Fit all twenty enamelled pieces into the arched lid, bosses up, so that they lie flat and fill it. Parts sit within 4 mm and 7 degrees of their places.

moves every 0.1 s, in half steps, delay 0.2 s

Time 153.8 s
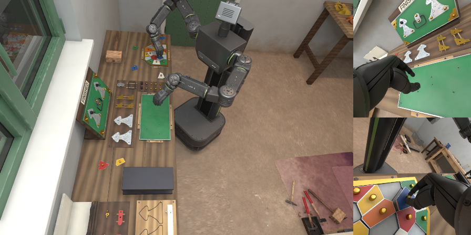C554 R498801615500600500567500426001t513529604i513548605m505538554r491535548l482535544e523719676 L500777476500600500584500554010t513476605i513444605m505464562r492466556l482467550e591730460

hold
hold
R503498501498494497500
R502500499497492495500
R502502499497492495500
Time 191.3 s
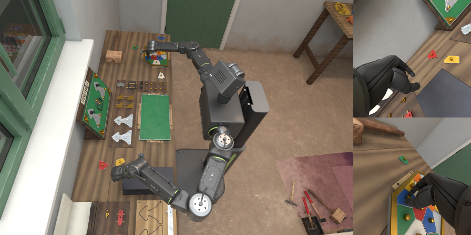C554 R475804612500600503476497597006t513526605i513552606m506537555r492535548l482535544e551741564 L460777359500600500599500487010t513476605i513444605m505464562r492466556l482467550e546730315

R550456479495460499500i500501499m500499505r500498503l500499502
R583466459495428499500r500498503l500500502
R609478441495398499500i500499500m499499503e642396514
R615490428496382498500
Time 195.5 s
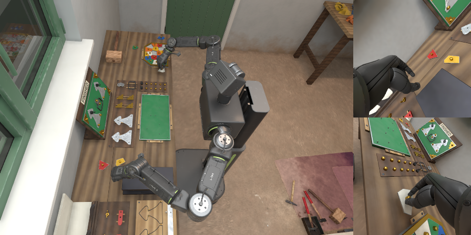C554 R503797579501600500416501446001t512528605i513547606m505537556r492534550l482534546e586728566 L460777359500600500599500487010t513476605i513444605m505464562r492466556l482467550e546730315

R506496587502636503500t502511497i502490497
R503494578501624506500t502511497i502489496m500500499r500501499
R502496569500616504500i501489496l500500499e467454499
R501496572500622504500t502511497m500501498e472490503
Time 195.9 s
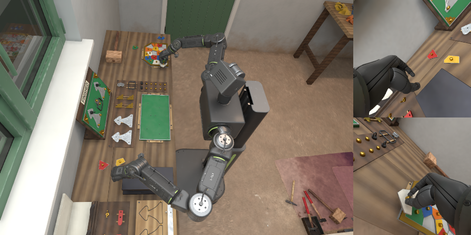C554 R505797595502600500404502527001t512529605i514547606m505537556r491535550l482534546e588718565 L460776359500600500599500487010t513476605i513444605m505464562r492466556l482467550e546731315

R503498582502632503500r500501499
R503496594505644501500
R504496596508646502500
R506496590507638500500
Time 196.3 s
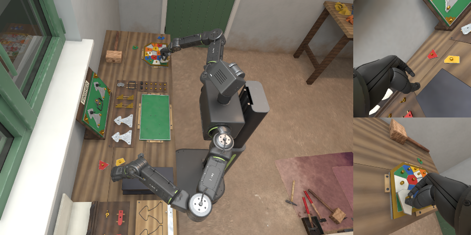C554 R505797604501600497434503575001t513528605i513547606m505538555r491536549l482534545e582718566 L460777359500600500599500487010t513476605i513444605m505464562r492466556l482467550e546730315

R507502577504622500500
R505510555503592501500
R506522534502562499500
R505526516
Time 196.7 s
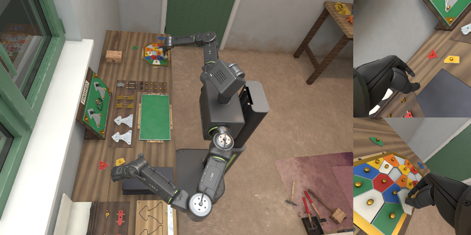C554 R506797619499600499504501600001t513528605i513547606m505538555r491536549l482534545e571726568 L460777359500600500599500487010t513476605i513444605m505464562r492466556l482467550e546730315

R503526505t502510497i502490497
Rt501508498i501492498m500499501r500499500
R502508499r500499501
Rm500499502l501500501
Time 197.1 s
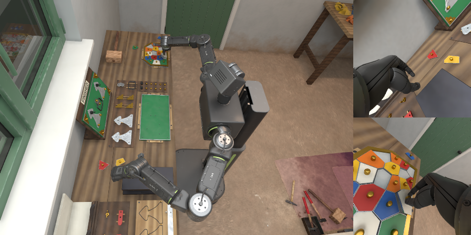C554 R506801621500600500519500598001t513529605i514547606m505538555r491536549l482534545e567730568 L460776359500600500599500487010t513476605i513444605m505464562r492466556l482467550e546730315

Rr500500501
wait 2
R502500499504506500500
R502500499507510500500
R502502499
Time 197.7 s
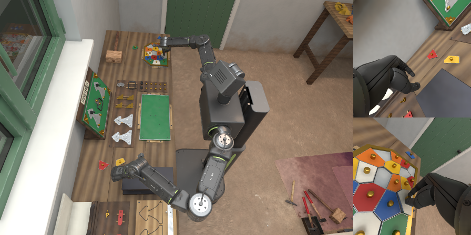C554 R506802621500600500519500598001t513528605i513547607m505537557r492535550l482534545e566730568 L460777359500600500599500487010t513476605i513444605m505464562r492466556l482467550e546730315

R502504499
R502506499503502501500
R502506499
R502506499
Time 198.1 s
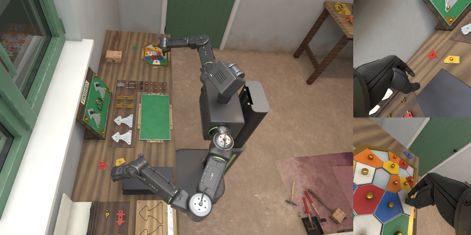C554 R506803622500600503523497597001t513528605i513547607m505537557r492535550l482534545e566731567 L460777359500600500599500487010t513476605i513444605m505464562r492466556l482467550e546730315

R502504499
hold
R503500498
hold
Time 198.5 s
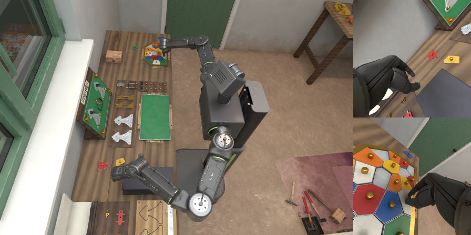C554 R506804622500600504523497597001t513528605i513547607m505537557r492535550l482534545e565731567 L460777359500600500599500487010t513476605i513444605m505464562r492466556l482467550e546730315

hold
hold
R501500497t501506498i501493498r500500501
Rt500502500i500498500r500500501
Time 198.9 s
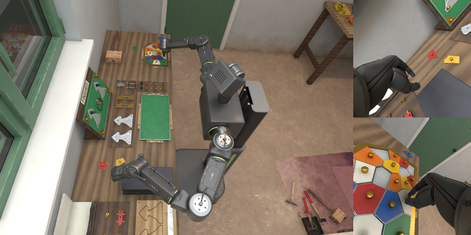C554 R506804622500600504523497597001t513528605i513547607m505537557r492535550l482534545e565731567 L460777359500600500599500487010t513476605i513444605m505464562r492466556l482467550e546730315

Rt500499500i500501500r500500499
R502500499t500499500r500500499
Rt500498499i499502500
R502498499t500498499i499504500
R501486497499500498500t500495499i499509499m500500501r500500501l500500501
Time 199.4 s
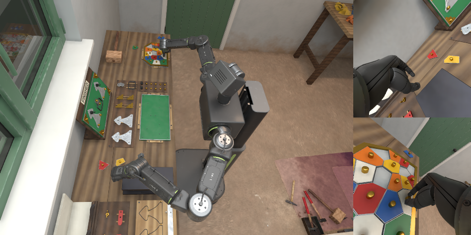C554 R506804622500600504523497597003t512526605i513547606m505537557r492535550l482534546e565731567 L460777359500600500599500487010t513476605i513444605m505464562r492466556l482467550e546730315

R500472493497498499500t501494500i499513498m500500503r500499502
R496460470496490500500t500497500i499509497m500500504r500498503
R490454441496478500500t500501500i500504499m500500502r500498503l500500501
R478464394496460500500i500499501m500500502l500500501
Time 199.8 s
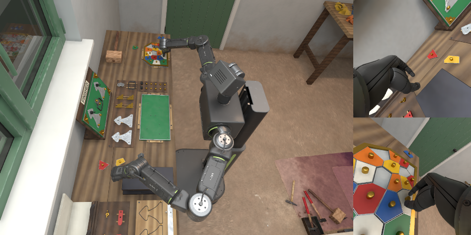C554 R506801620500600502522498598013t513521605i513557605m505537559r492534552l482534546e566730568 L460777359500600500599500487010t513476605i513444605m505464562r492466556l482467550e546730315

R469478353497444499500i500497501m500500502r500500502l500500501
R461490320497432499500l500500501
R458496301497426499500l500500501
R456498293497422499500r500501501l500500501
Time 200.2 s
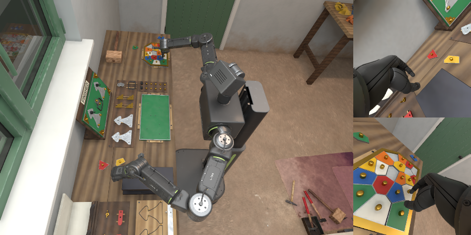C554 R501797602500600501497499600010t512523605i513556606m505536562r492533554l482534548e572725567 L460776359500600500599500487010t513476605i513444605m505464562r492466556l482467550e546730315

R455500288497422499500
R455500288497420499500l501499502
R455500288497420499500
R455500288498420501500
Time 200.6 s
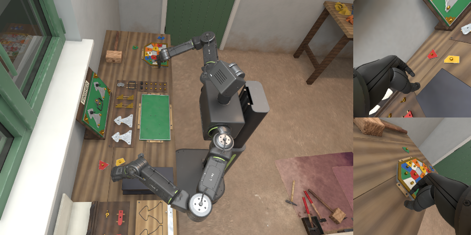C554 R494797570500600501457499590010t512523605i513555605m505536562r492534555l482534549e572724567 L460777359500600500599500487010t513476605i513444605m505464562r492466556l482467550e546730315

R455498288498420501500
R455498288498420501500
R454498289497420499500e399574480
R454500289497420499500
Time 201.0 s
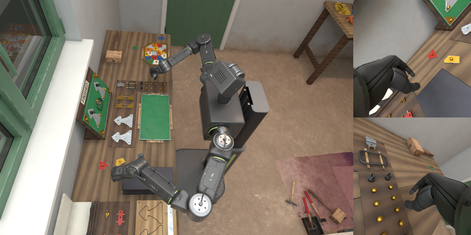C554 R487797542500600501427499569010t512523605i513555605m505536562r492534555l482533550e563732567 L460777359500600500599500487010t513476605i513444605m505464562r492466556l482467550e546730315

R453498288498420501500
R453498288498420501500
R454498287498420501500e367572424
R455498288498420501500e364550412
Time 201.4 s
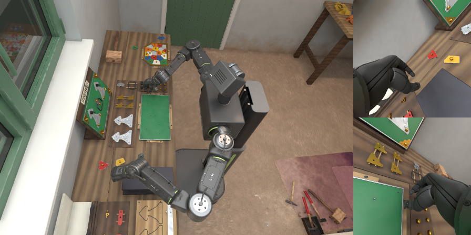C554 R479797506501600501404500528010t512523605i513555605m505536562r492534555l482533550e545745561 L460777359500600500599500487010t513476605i513444605m505464562r492466556l482467550e546730315

R455498288498420501500e366536399
R455498288498420501500e370528387
R454498289498418501500e379522375
R455498288498420501500e389518364
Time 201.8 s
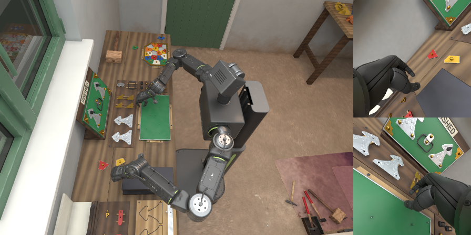C554 R472797478501600501400501492010t512523605i513555605m505536562r492534555l482533550e524752547 L460777359500600500599500487010t513476605i513444605m505464562r492466556l482467550e546730315

R454498289498420501500e400510355
R455498288498420501500e411502346
R455498288498420501500
R455498288497420502500
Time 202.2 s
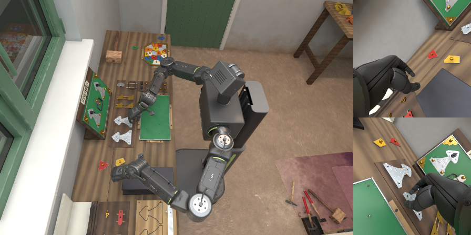C554 R465797446501600501413501451010t512523605i513555605m505536562r492534555l482533550e507754526 L460777359500600500599500487010t513476605i513444605m505464562r492466556l482467550e546730315

R456498293497422502500
R460498307497428502500
R464504330497436502500
R475522375497452502500
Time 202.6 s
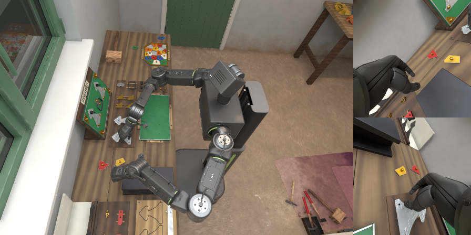C554 R457798414501600502441502420010t512523605i513555605m505536562r492534555l482533550e498752498 L460777359500600500599500487010t513476605i513444605m505464562r492466556l482467550e546730315

R485542418497468502500e513506391
R493554458e513506436
R497552483e509508464
R500536496
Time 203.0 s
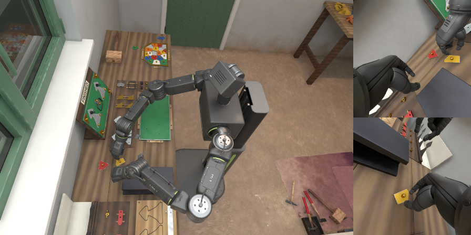C554 R453802393501600501464501407010t512523605i513555605m505536562r492534555l482533550e499753478 L460777359500600500599500487010t513476605i513444605m505464562r492466556l482467550e546730315

hold
hold
hold
hold
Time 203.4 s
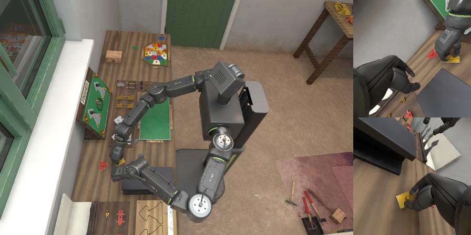C554 R452807393500600501465501406010t512523605i513555605m505536562r492534555l482533550e500754476 L460777359500600500599500487010t513476605i513444605m505464562r492466556l482467550e546730315

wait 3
R503500505
hold
hold
R502498503
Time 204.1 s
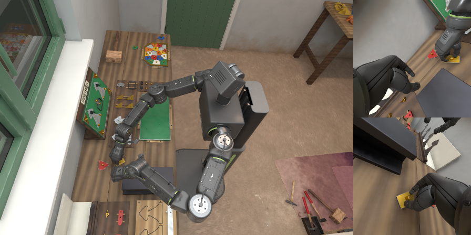C554 R452807393500600500465501406010t512523605i513555605m505536562r492534555l482533550e500754477 L460777359500600500599500487010t513476605i513444605m505464562r492466556l482467550e546731315

hold
hold
R502496503
hold
R504494502
R504496502
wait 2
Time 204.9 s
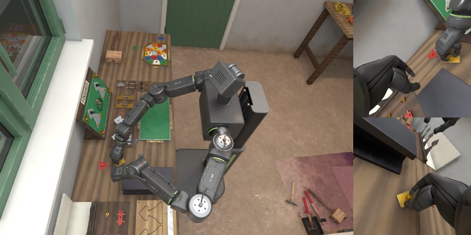C554 R452807393500600500465501406010t512523605i513555605m505536562r492534555l482533550e499754477 L460777359500600500599500487010t513476605i513444605m505464562r492466556l482467550e546730315

Rt500503500i500497500
Rt500505500i500494500
Rt500505500i501494500
Rt500505500i501494500
R503498501t500505500i501494500
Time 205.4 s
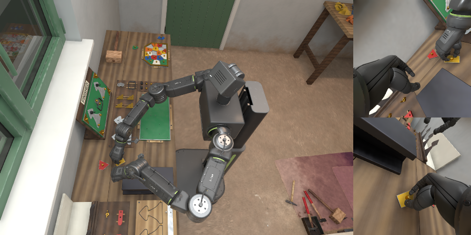C554 R452807393500600500465501406003t513527605i513550606m505536562r492534555l482533550e499754477 L460777359500600500599500487010t513476605i513444605m505464562r492466556l482467550e546730315

Rt500502500i500498500
Rt501505498i501494498l500500499
Rt501508497i501492496m500500497r500500497l500500498
R501496502
R502478503t501510497i502491497l500500498 L495502508500506500500
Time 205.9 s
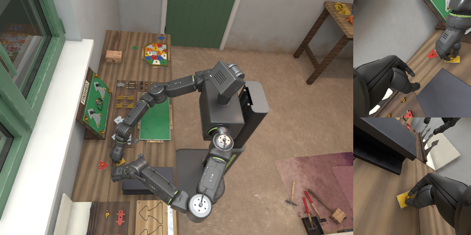C554 R452807393500600500465501406002t513528605i513548606m505537562r492534555l482533550e499754477 L460777359500600500599500487010t513476605i513444605m505464562r492466556l482467550e546731315

R506456506m500500497r500500498l500500498 L485508518500516500500
R518430515i501491498r500500498 L459528541500540500500
R534412529t501509498m500500497r500500498l500500498 L432546565500568500500
R558414549 L401568591500596500500
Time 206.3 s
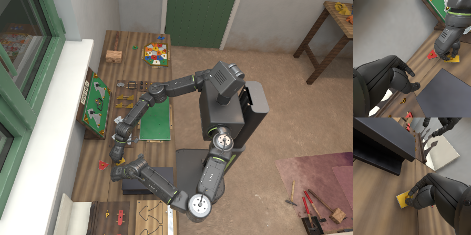C554 R453804393500600500465501406001t513529604i514548606m505537558r492534552l482533547e498751479 L459777360500600500598500482010t513476605i513444605m505464562r492466556l482467550e544731316

R578424567m500500498r500500498l500501498e488464608 L380580606501614502500
R588438575e495468611 L377584610502618503500
R587450574 L387582604503608505500
R569464556 L420582584503582505500
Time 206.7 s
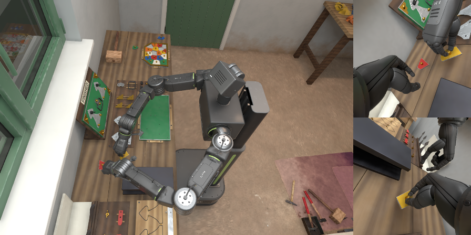C554 R461791400499600500464500407001t512529605i513548606m505537556r492534550l482534545e496746494 L444788373502600499578497438010t513476605i513444605m505464562r492466556l482467550e524737329

R549478538m500501499r500501499 L451584558503554505500
R529488520 L478576532502530503500
L492564514
L500542504
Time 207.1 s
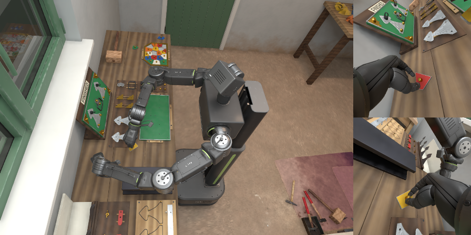C554 R471786408500600500464500407001t512529605i513548606m505537555r492534549l482534544e497744503 L431801385501600500545499411010t513476605i513444605m505464562r492466556l482467550e510747350

hold
hold
hold
hold
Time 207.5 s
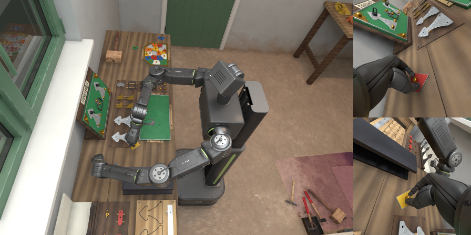C554 R472785409500600500465500406001t512529605i513548606m505538554r492535549l482534544e497744503 L430807386500600500541500409010t513476605i513444605m505464562r492466556l482467550e509750353

hold
hold
L502498503i500501500
R500500500 L503498505t499500500
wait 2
R503498501
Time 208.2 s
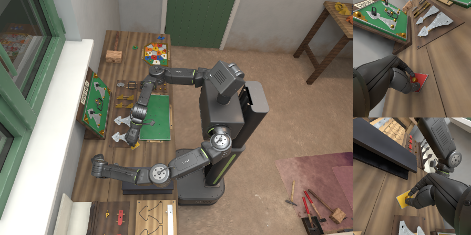C554 R472786409500600500465501406001t512529605i513548606m505538554r492535549l482534544e497744503 L430807386500600500541500409009t512476605i513445605m505464562r492466556l482467550e509750353

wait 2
L503498501t500495500i500505500
hold
Lt500495500i500506500
L503498501t501495500i501506500
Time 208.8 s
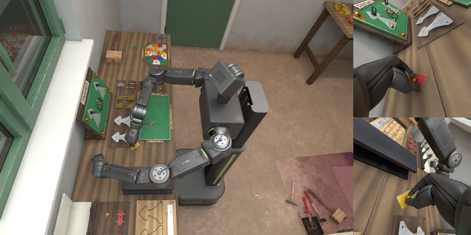C554 R472785409500600500465501406001t512529605i513548606m505538554r492535549l482534544e497744503 L430807386500600500541500409005t512473605i513448606m505464562r492466556l482467550e509750353

Lt501495500i501506500
Lt500498499i500503499
Lt500494498i501507497m500500499r500500498l501500499
Lt500492497i501509496m500500497l501500498
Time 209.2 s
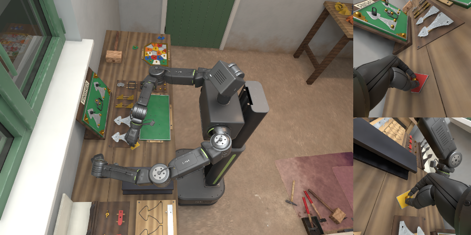C554 R472785409500600500465501406001t512529605i513548606m505538554r492535549l482534544e497744503 L430807386500600500541500409002t513471605i513451606m505464562r492466556l482467550e509750353

R501498506 Lt501490497r500500497
R502498515498498501500 Lm500500497l501500498
R500498547498496501500 Lm500500497r500500498l500500498
R499498587500492500500 Lr500500498l500500498
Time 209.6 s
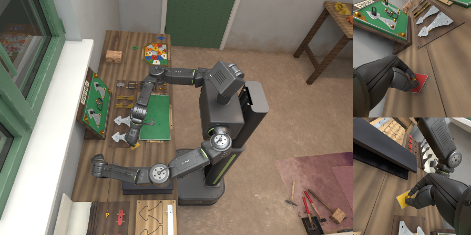C554 R472785410500600500465500406001t512529605i513548606m505538554r492535549l482534544e497744504 L430807386500600500541500409001t512471605i513452605m505463559r492467553l483467548e509750353

R495498634500490500500 L504488502
R493498673500486500500e552496644 L505468501m500500497r500500498l500500498
R492498699500484500500 L514446503
R495498711500482500500 L527428509500498500500e513460457
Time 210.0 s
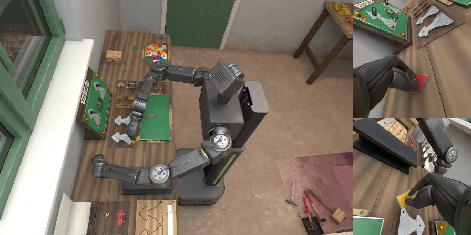C554 R471786429500600500470500405001t512529605i513548606m505538554r492535549l482534544e501744519 L430805386500600500542500409001t512471605i513452605m505463556r492467551l482467546e509749352

R494498714502482499500 L540426532500490500500m500499498r500499499l500499499e525460445
R494498717502482499500 L554438566500478500500e524460448
R492498718502482499500 L556454611502464499500e514460468
R492498718500482500500 L551466656502450499500r499499499l500499499
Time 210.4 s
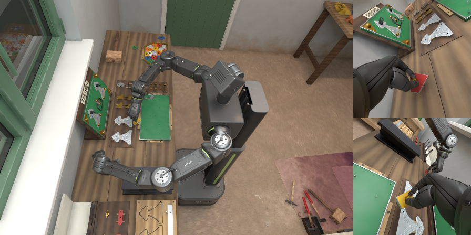C554 R469785462500600500479500402001t512529605i513548606m505538554r492535549l482534544e516743542 L435795391500600499547499412001t512471605i513452605m505462554r492466550l482466545e512743344

R493498708500484500500 L541472690502438499500
R493498692500484500500 L529472709502432499500
R496498655500486500500 L522470716503428501500
R498498609 L514470716504426502500e435464659
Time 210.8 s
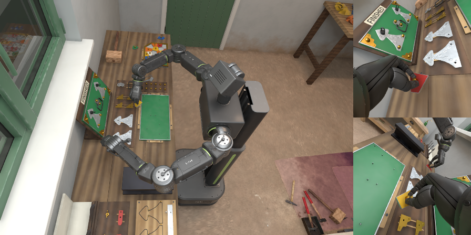C554 R468785490500600500487500401001t512529605i513548606m505538554r492535549l482534544e531741555 L441791415501600498569498428001t512471605i513452605m505462554r491465549l482465544e509736348

R499496564 L513472705504428502500
R502496529502498499500 L511474688502434503500
L511478653502446503500
R503498501 L508482605501462502500
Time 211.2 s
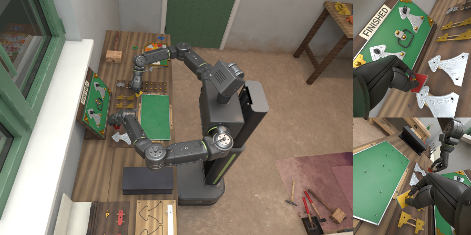C554 R468785504500600499491499400001t512529605i513548606m505538554r492535549l482534544e535741558 L443787448501600499591499458001t512471605i513452605m505462554r491465549l482465544e500731373

L504488561503476501500
hold
L502498508
hold
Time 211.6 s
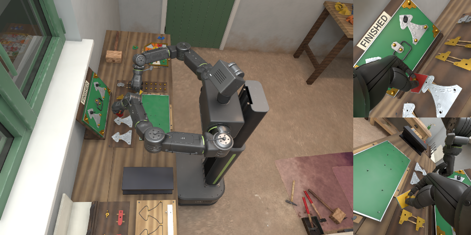C554 R468785505500600500491500400001t512529605i513548606m505538554r492535549l482534544e535741558 L443785462500600500596500474001t512471605i513452605m505462554r491465549l482465544e499731387

hold
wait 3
R502498496 L501498495
hold
hold
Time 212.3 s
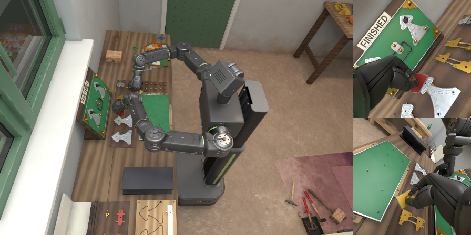C554 R468785505500600500491500400001t512529605i513548606m505538554r492535549l482534544e535741558 L443785462500600500597500474001t512471605i513452605m505462554r491465549l482465544e499731388

hold
hold
B500499500
B499496501
B497491501
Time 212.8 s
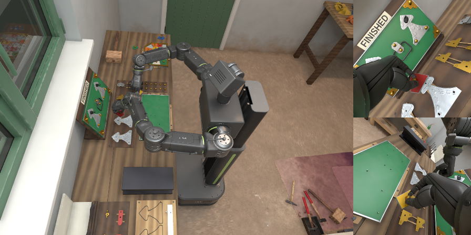C554 R468785505500600500491500400001t512529605i513548606m505538554r492535549l482534544e535741558 L443785462500600500597500474001t512471605i513452605m505462554r491465549l482465544e499731388

Rt503509498r499501499 B495486502
R503498501 B494481502
B493476503
B492471503
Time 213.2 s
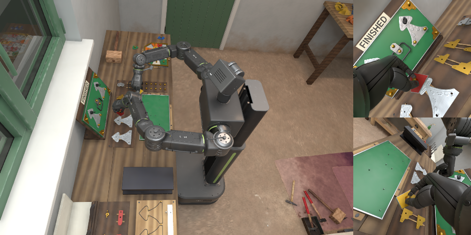C554 R469785509500600500491500400001t513529605i513548606m505538554r491535548l482534544e536741563 L445785466500600500597500475001t512471605i513452605m505462554r491465549l482465544e501731392

R502498499 B490467504
Rt499509497 B489463504
B488459505
B487455506
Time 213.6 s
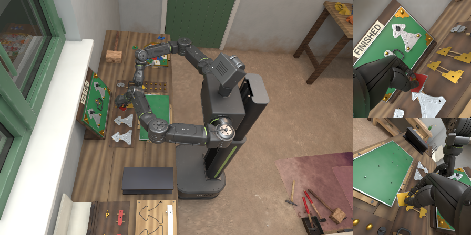C554 R472785521500600500492500400001t515529605i513548606m505538554r491536548l482534544e538741575 L448786478500600500597500476001t512471605i513452605m505462554r491465549l482465544e505731405

B485451506
B484448506
B483445506
B483442507
